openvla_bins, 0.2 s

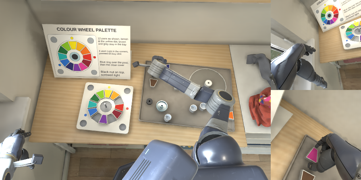R 104 -112 1210, 1 41 91, 19 -89 41, 36, tips 15 12 125, 15 81 126, 6 43 74, -10 40 66, -22 39 60. L -375 211 778, 1 42 91, 33 86 -39, 96, tips 15 12 123, 21 -106 124, 4 -106 125, -13 -107 122, -28 -104 102. Base. Camera 1847, 0 -41 -91

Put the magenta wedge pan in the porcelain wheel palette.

127 129 132 128 128 128 70 128 128 128 129 127 128 128 128 128 128 128 127 128 128 128 128 128 128 128 128 128 255 128 128 128 128 128 128 128 128 128 128 128 128 128 128 128 128 128 128
